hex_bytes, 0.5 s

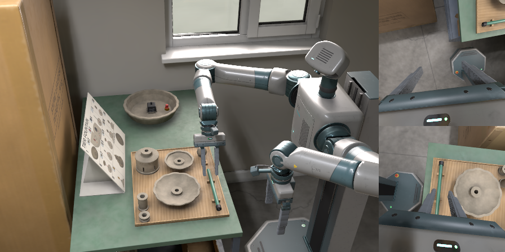R 93 1225 1386, 4 91 -41, -100 1 -9, 40. L 289 1088 1016, 0 100 0, -12 0 99, 128. Base. Camera 1321, 0 58 82, 100 0 0

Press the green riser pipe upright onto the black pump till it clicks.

86B7A794E8158137D0AF4800800800800800800000800800800
